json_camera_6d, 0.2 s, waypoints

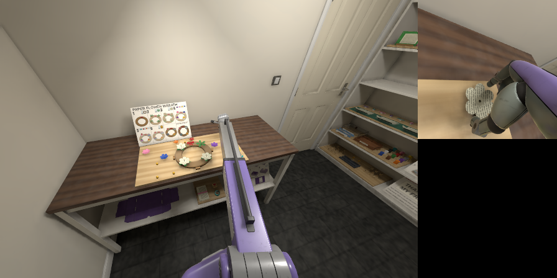R 127 -52 1173, 0 78 62, 37 -58 72, 39, tips 15 8 122, 15 87 123, 7 37 87, -9 32 78, -18 33 70. Base. Camera 735, 0 -78 -62
{"arm": {"position": [0.127, -0.052, 1.173], "rotation": [-0.928, -0.233, 0.290, 0.371, -0.580, 0.725], "gripper": 0.039, "thumb": [0.015, 0.008, 0.122], "index": [0.015, 0.087, 0.123], "middle": [0.007, 0.037, 0.087], "ring": [-0.009, 0.032, 0.078], "little": [-0.018, 0.033, 0.070]}, "base": [0.000, 0.000, 0.000]}

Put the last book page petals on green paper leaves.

{"arm": {"position": [0.127, -0.044, 1.179], "rotation": [-0.934, -0.226, 0.277, 0.358, -0.582, 0.730], "gripper": 0.039, "thumb": [0.015, 0.008, 0.122], "index": [0.015, 0.086, 0.123], "middle": [0.007, 0.037, 0.087], "ring": [-0.009, 0.032, 0.077], "little": [-0.018, 0.033, 0.070]}, "base": [0.000, -0.001, 0.000]}
